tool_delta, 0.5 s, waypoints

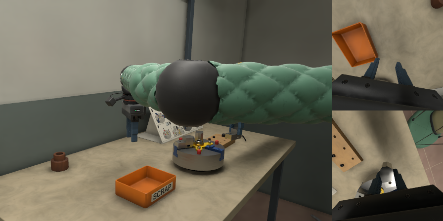R 305 308 1106, 1 100 0, 61 -1 -80, 32. L -108 299 942, 0 100 0, -41 0 91, 46. Base. Camera 451, 1 21 98, 100 -5 0

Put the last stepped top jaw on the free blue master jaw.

R428496490501501390468 L500500499500501500500 B500500500
